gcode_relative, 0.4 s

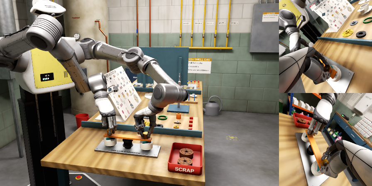R 523 58 870, 0 0 -100, 94 -33 0, 20, tips 16 32 134, 27 66 135, 6 71 136, -12 46 60. L 670 142 869, 0 0 -100, 99 10 0, 14, tips 16 -36 133, 25 -71 135, 5 -60 133, -11 -47 60. Base. Camera 1366 -556 1324, -70 67 -26, 69 72 -1

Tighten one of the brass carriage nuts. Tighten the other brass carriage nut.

T1 G91 G1 X0.2 Y-0.5 Z-0.4 A0.3 B-0.3 C24.1 S21.3
T1 M100 (thumb) -0.4 -1.8 -0.2
T1 M100 (index) -0.1 2.1 0.4
T1 M100 (middle) 0.1 -2.8 -0.7
T1 M100 (ring) 0.5 -1.6 6.0
T2 G91 G1 X0.0 Y0.0 Z0.0 A0.0 B0.0 C0.0 S0.0
T2 M100 (thumb) 0.0 2.7 1.6
T2 M100 (index) 0.4 -1.0 0.5
T2 M100 (middle) 0.2 -1.0 0.6
